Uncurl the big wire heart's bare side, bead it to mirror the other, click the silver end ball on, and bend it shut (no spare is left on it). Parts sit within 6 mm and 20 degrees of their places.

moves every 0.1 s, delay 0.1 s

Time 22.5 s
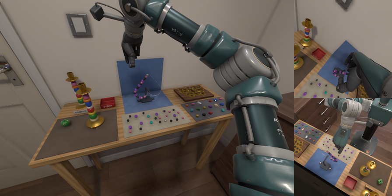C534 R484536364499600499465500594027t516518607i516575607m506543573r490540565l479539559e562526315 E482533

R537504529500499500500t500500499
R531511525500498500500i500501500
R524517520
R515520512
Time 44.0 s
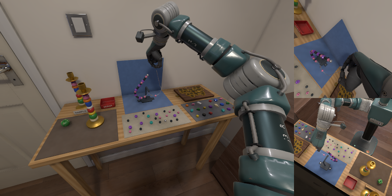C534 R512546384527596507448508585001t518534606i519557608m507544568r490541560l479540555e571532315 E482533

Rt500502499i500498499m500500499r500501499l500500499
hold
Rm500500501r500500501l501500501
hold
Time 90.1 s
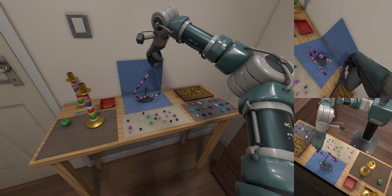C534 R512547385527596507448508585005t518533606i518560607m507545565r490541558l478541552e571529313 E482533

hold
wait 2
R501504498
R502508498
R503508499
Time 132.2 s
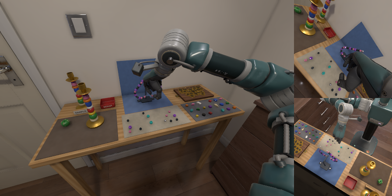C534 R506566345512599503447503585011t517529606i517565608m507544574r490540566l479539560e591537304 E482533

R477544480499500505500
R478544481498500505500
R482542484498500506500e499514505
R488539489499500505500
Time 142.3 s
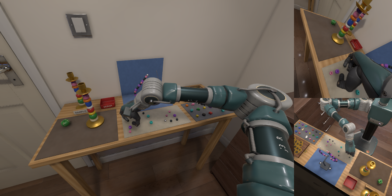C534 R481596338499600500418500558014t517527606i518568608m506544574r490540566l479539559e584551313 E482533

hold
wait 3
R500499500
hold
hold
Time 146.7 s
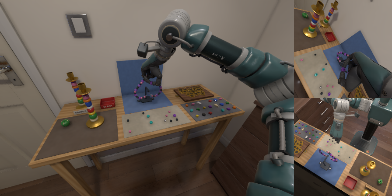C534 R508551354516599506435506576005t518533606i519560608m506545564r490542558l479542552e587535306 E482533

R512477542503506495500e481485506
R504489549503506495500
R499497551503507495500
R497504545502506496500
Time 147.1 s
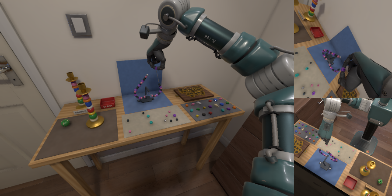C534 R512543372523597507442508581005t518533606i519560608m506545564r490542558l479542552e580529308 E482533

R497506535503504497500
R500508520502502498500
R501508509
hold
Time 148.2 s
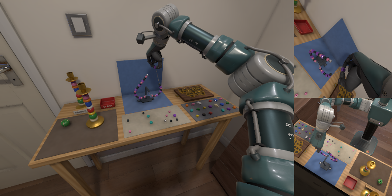C534 R512546385527596508447508585005t518533606i519560608m506545564r490542558l479542552e571529313 E482533

hold
hold
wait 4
R501504498
R503507498500501500500t501502500i501495498r500501500
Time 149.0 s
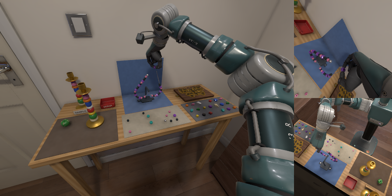C534 R512546385527596508447508585005t518533606i519560608m506545564r490542558l479542552e571529313 E482533

R503507499
R501504499
R500503499
R501503499
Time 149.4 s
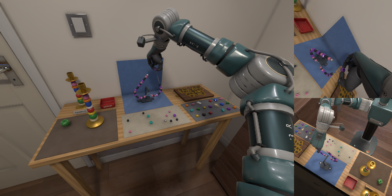C534 R513549385527596507448508585005t518532607i519559607m506545564r490542558l479542552e573530313 E482533

R501504499
R501505499
hold
hold
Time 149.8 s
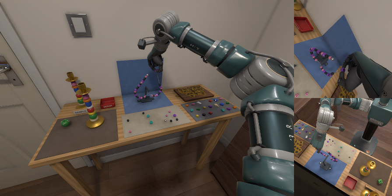C534 R514551385527596507448508585005t518532607i519559607m506545564r490542558l479542552e574531313 E482533

hold
R500501499t500502499i500498499
R500502499t501500500i500499500
R500502499t500499500i500501500
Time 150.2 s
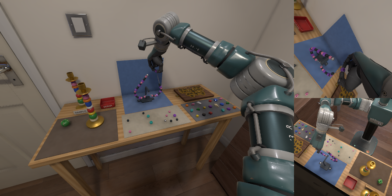C534 R514552385527596507448508585005t518532607i519560608m506545564r490542558l479542552e574532313 E482533

Rt500498500i500502500
R499498498t500497500i500502499
R498493498t500496501i500503500
R495485497t499496500i499506500m500499504r500499502l500499501
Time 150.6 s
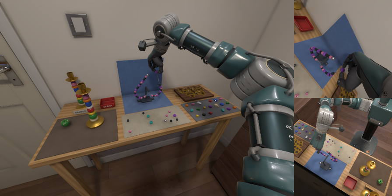C534 R514552385527596507448508585008t519530607i519562608m506545564r490542558l479542552e574532313 E482533

R495480495m500500506r500498504l500500503
R500485484500501501500t499499499i499503500m500500506r500498504l500498505
R508494470500503501500m500500506r500498504l500499503
R515499457500506503500r500499503
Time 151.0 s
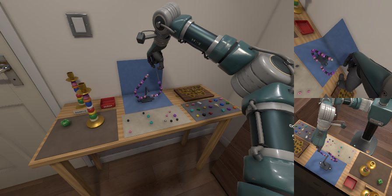C534 R513546382526596507448508585015t518526607i518567608m506544570r490540561l478541555e573529312 E482533

R517500450500510505500l500500502e536504479
R518508449500513506500m500500501r500500502
R518518452500513506500m500500501
R518532463500513506500l501500501
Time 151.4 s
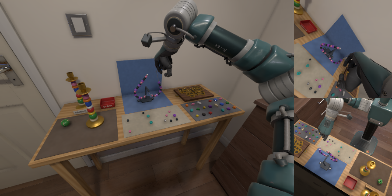C534 R521548361520598505462504592015t517526607i518567608m506544574r490539565l478540558e587531305 E482533

R517544474499513506500r500501501
R515551482499513506500l500500501
R513552486500513506500l500499501
R513553488500513506500e520523484
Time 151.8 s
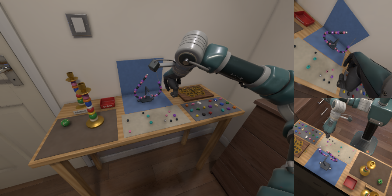C534 R527567351512599502479501598015t517526607i518567608m506544574r490540566l478540559e600541298 E482533

R513553489500513506500
R510548490500513506500
R507543493500512506500
R503533496500508504500
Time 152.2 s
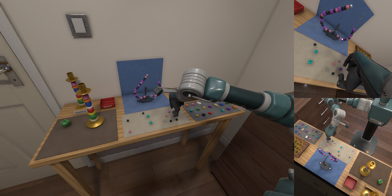C534 R532588348503600500498500600015t517526607i518567608m506544574r490540566l478539559e607551292 E482533

R501524498500505502500
R499512499
hold
hold
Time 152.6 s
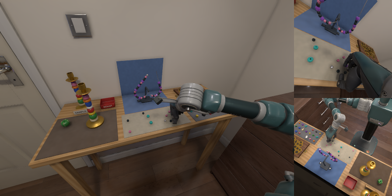C534 R532597347500600500505500600015t517526607i518567608m506544574r490540566l478539559e609555290 E482533

hold
hold
hold
R500499499
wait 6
R497506499
R495513499
R495515499
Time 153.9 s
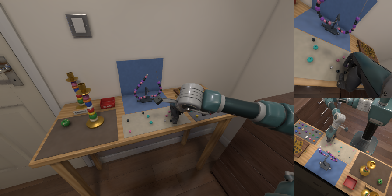C534 R532598347500600500505500600015t517526607i518567608m506544574r490540566l478539559e608555290 E482533

R498512498
R500507498
R500504498
R499502499
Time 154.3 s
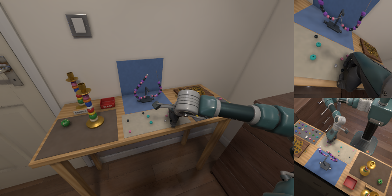C534 R531603347500600500505500600015t517526607i518567608m506544574r490540566l478539559e608556291 E482533

hold
hold
Rt500505500i500495501
hold
hold
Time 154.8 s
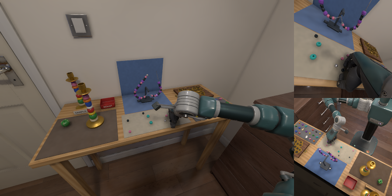C534 R531604347500600500505500600013t517527607i518566607m506544574r490540566l478539559e608556291 E482533

Rt500502500i500495500
Rt500502500i501495500
Ri501495500
Rt500503499i500495500
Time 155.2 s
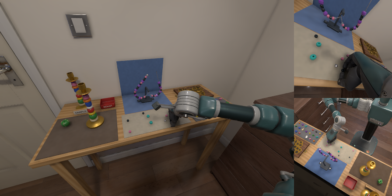C534 R531603347500600500505500600006t517531607i518561608m506544574r490540566l478539559e608556291 E482533

Rt500503499i500495500
Rt500499500i500499500
Rt501501499i501498499m500500499r500500499l500500499
Rt501503498i501497498m500500497r500500497l501500497
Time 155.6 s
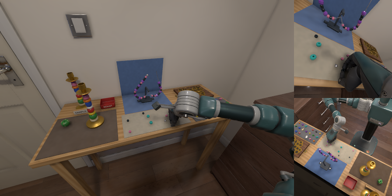C534 R531603347500600500505500600002t517533607i518557608m506544574r490540566l478539559e608556291 E482533

Rt501505498
R499496499t500504499i500496499m500500497r500500497l501501497
R499490499m500500497r500500497l501500498
R499480500500498499500m500500497l500500498
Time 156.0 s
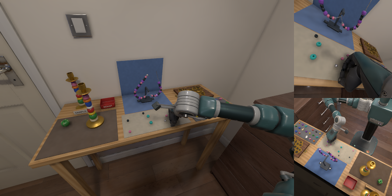C534 R531603347500600500505500600001t518534606i519556608m506544571r490540563l479539556e608556291 E482533

R498470500500495497500t500504498i501495498m500500497r500500497l500500498
R496459503500492496500e495484503
R492451506500490495500m500500497r500501498l500501498
R490446507500489495500
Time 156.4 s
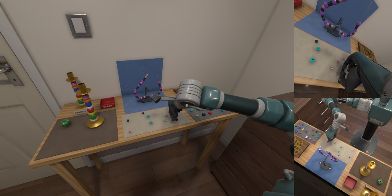C534 R531592348503600500498500600001t518534606i519556608m506544567r490540560l479540554e607552292 E482533

R488446508500489495500
R488446509500489495500m500501499r500501499l500501499
R488446509500489495500
R488447511500489495500e479474511
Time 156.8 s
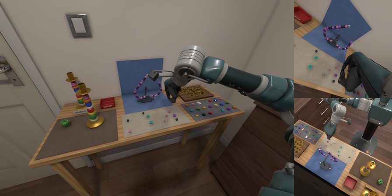C534 R527569351510599501482501598001t518534606i519556608m506544565r490541558l478541552e601543297 E482533

R487449514500490495500e477473511
R484456522500490495500
R482468534500489494500
R481482544500489494500
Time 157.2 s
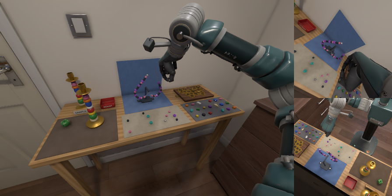C534 R522548358517598503467503594001t518534606i519556608m506545565r490541558l478541552e591532302 E482533

R481493549500489495500
R484501546501490496500
R487505538501491496500
R492506526501493496500
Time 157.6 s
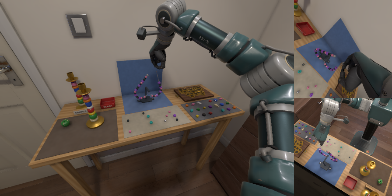C534 R514544377524597505453507588001t518534606i519556608m506545565r490541558l478541552e576529310 E482533

R497508514
R500507504
R501504500
hold
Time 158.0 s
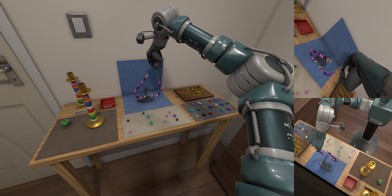C534 R513547385527596507448509585001t518534606i519556608m506545565r490541558l478541552e571530313 E482533

hold
hold
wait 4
R499502499
R499504499t500503499i501495496r499501499
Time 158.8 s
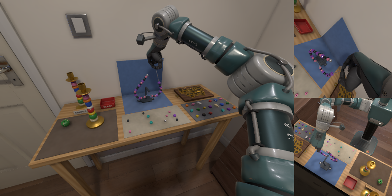C534 R513547385527596507448508585001t518534606i519556608m506545565r490541558l478541552e571530313 E482533

R500505499
R500503499
R500503499
R500503499
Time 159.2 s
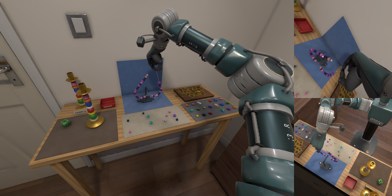C534 R513549385527596507448508585002t518534607i519556608m506545565r490542557l478541552e572531313 E482533

R501503499
R501503499
R500502499
hold
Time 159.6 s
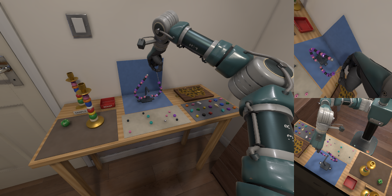C534 R513550386527596507448508585002t518534607i519556608m506545565r490542557l478541552e573531313 E482533

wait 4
R499499498
hold
hold
hold
R500501499t500502500i500497499
R500502499t501500500i500499500
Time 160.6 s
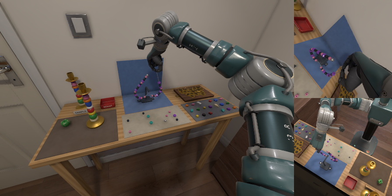C534 R513551385527596507448508585002t518534607i519556608m506545565r490542557l478541552e573532313 E482533

R500503499t500499500i500501500
Rt500498499i500502499
R499497498t500497500i500503499
R498492498t500497501i500503500
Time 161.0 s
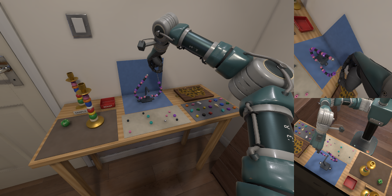C534 R513552386527596507448508585004t518532607i519558608m506545565r490542557l478541552e573532313 E482533

R495486497t500496500i499507500m500499504r500498502l500499502
R495482495t500498499m500499506r500499504l500500503e494490498
R500487485500500501500i499504500m500499507l500499503e505493494
R508494473500500502500m500500505r500500502l501498503
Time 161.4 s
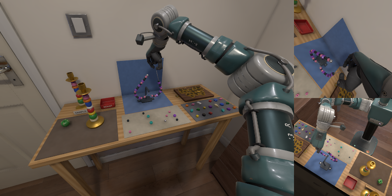C534 R512546384527596507448508585011t518528606i518564607m506544569r490541560l478541554e571529313 E482533

R514500461499500503500m500500503r500500502l501498503
R516503455499500505500m500500502r500500502l501499503
R517514457498500506500r500500502
R517526463498500506500r500500502l500500502
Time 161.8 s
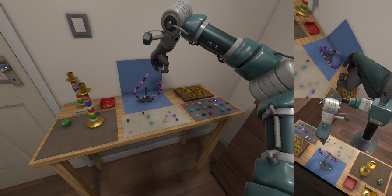C534 R518547368521597507447506585011t518528606i517565608m506543574r490541563l479539558e583531307 E482533

R514538475498500506500r500500502
R512545486498500505500r500500502
R510549493497500505500e524525485
R509550494498500506500r500499501e522524484
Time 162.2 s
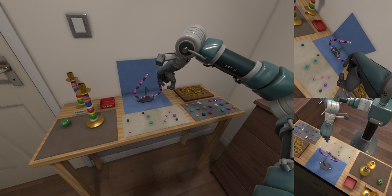C534 R523563360514599504447504585011t518528606i517565608m506543574r490541565l478539559e597542301 E482533

R509550495498500506500e521524483
R510549496498500506500
R508545496498500506500
R505539497499501506500
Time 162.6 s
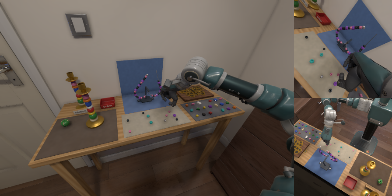C534 R527584358505600501447502585011t518528606i517565608m506543574r490540566l478539559e605551294 E482533

R502531498
R500521499500500502500
R499511498
hold
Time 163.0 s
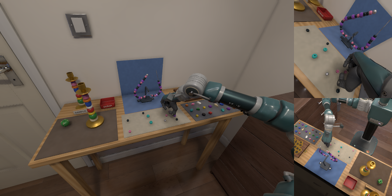C534 R528596358500600500447500585011t518528606i517565608m506543574r490540566l478539559e609556290 E482533

hold
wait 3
R500499500
hold
hold
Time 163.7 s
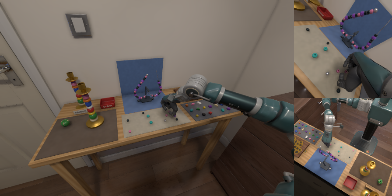C534 R528596358500600500447500585011t518528606i517565608m506543574r490540566l478539559e609557290 E482533

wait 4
R497507497
R496514496
R497515496
R498511498500500500500
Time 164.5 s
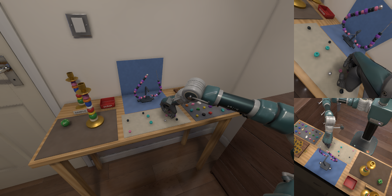C534 R527600357500600500447500585011t518528606i517565608m506543574r490540566l478539559e609557290 E482533

R499507499
R499504499
hold
hold
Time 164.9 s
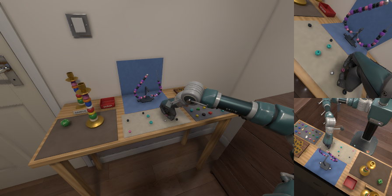C534 R527603357500600500447500585011t518528606i518565607m506543574r490540566l478539559e609558290 E482533

Rt499503500i500498500
Rt500505500i501495500
hold
Rt500503500i500496500
Rt500502500i500496500
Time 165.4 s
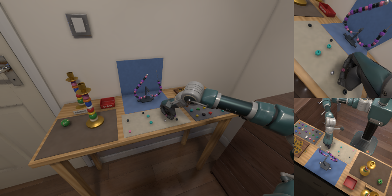C534 R527603357500600500447500585005t518533606i518561607m506543574r490540566l478539559e609558290 E482533

Ri500496500
Rt500502500i500496501
Rt500499500i500499500
Rt500502498i500498498m500500498r500501498l501501499
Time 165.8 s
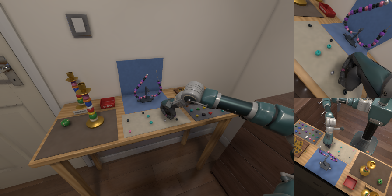C534 R527603357500600500447500585002t517534607i518558608m506543574r490540566l478539559e609558290 E482533

Rm500500497r500500497l501501497
R500499499t501504498i501497499m500500497
R500493499m500500497r500500497l501500498
R499486499m500500497r500500497l500500498
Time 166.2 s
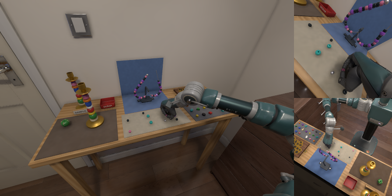C534 R527603357500600500447500585001t518534605i519557607m507543571r490540563l479540556e609558290 E482533

R498476500501500498500i500497499m500500497l500500498
R497467500501500497500m500500497r500500497l500500498
R495458501501500496500t500503499i500496498m500500497l500501498e493484508
R494452502501500495500
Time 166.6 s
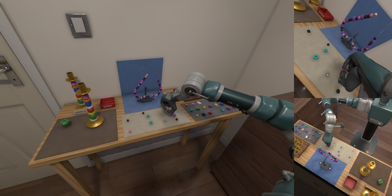C534 R527592357503600501447501585001t518535606i518557608m507544567r490540560l479540554e608556291 E482533

R492449503501500494500m500501498r500501499l500501499
R491449503501500495500
R491449503501500495500
R491449503502500495500t500504499r500501499e481475512
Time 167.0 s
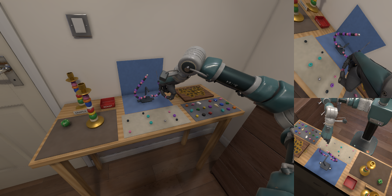C534 R524574359509600502447503585001t518535606i519557607m507544565r490541559l478541553e602548297 E482533

R490449505502500495500e479473511
R490451507501500495500e476473512
R487458517501500495500e471474514
R484466528502500495500
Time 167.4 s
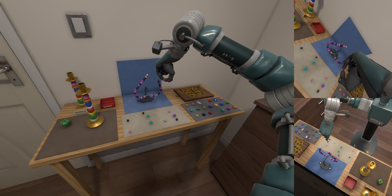C534 R520551362517599504447505585001t517535606i518557608m507544565r490542558l478541553e593537303 E482533

R483480538502500495500
R483492542502500495500
R486502538502500495500
R490505530502499496500
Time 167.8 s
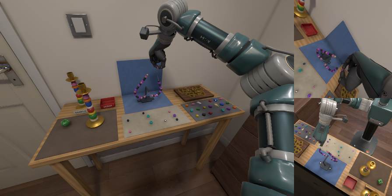C534 R514543378524597506448508585001t517535606i518557608m507544565r490542558l478541553e578529310 E482533

R496508518
R499507508501500499500
R500505501
hold
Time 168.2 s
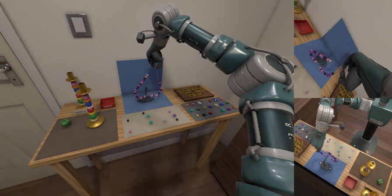C534 R512546385527596507448509585001t517535606i518557608m507544565r490542558l478541553e571529313 E482533

hold
R499499499
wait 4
R500503499
R501506499
